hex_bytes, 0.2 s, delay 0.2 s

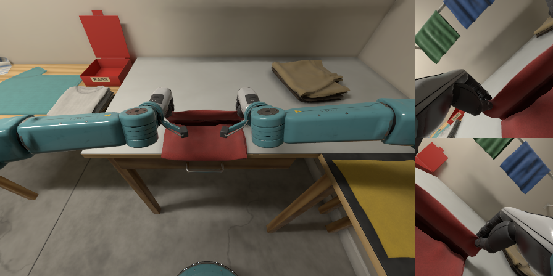R 108 363 427, -1 86 51, 0 -51 86, 0, tips 16 37 125, 21 51 126, 6 52 126. L -124 362 427, 0 86 51, 0 51 -86, 0, tips 14 -36 125, 21 -50 126, 5 -50 125. Base. Head 0 50. Camera 1294, 0 77 64, 100 0 0

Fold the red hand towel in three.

8046FE7E675780E806FFF8008008008008008008008008007FF90B7F08AC809800FFF800800800800800800800800800800800800800800
